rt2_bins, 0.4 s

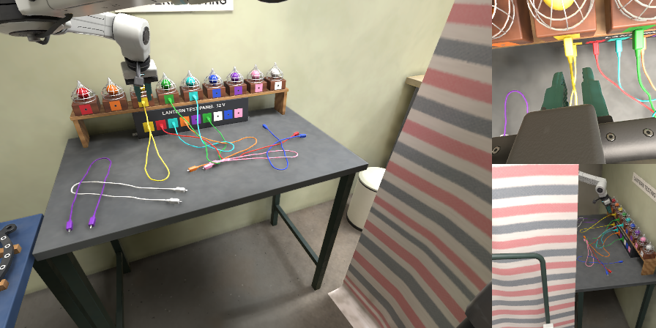R 882 174 1007, 41 3 -91, 7 -100 0, 22. Base. Camera -33 187 1309, 76 -33 -56, -39 -92 1

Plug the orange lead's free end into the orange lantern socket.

0 67 113 128 127 129 215 196 128 128 128
